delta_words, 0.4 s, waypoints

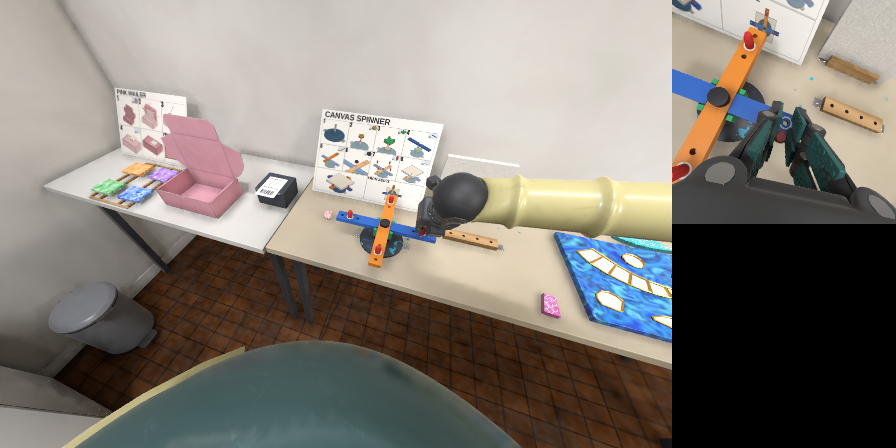R 241 447 431, 12 83 54, 97 0 -23, 15. Base. Camera 575, 0 72 69, 100 0 0

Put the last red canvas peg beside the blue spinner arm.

R right 11 down 4 away 20 tipaway 0 close 15 B500500500
